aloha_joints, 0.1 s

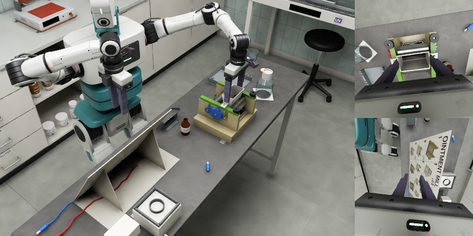R joints 136 42 -103 98 -54 103 144, 400 -200 315, 0 0 -100, 100 4 0, 40. L joints 117 45 -112 79 -72 92 39, 528 315 175, 0 0 -100, 15 -99 0, 99. Torso joints 378. Base. Camera 1238 -719 1122, -54 52 -66, 69 72 0
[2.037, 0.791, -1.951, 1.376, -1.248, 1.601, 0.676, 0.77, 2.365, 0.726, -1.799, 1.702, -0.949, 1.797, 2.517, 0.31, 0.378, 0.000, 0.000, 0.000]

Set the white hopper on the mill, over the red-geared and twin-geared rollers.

[2.030, 0.792, -1.952, 1.379, -1.252, 1.594, 0.677, 0.70, 2.365, 0.725, -1.799, 1.702, -0.949, 1.797, 2.517, 0.31, 0.378, 0.000, 0.000, 0.000]
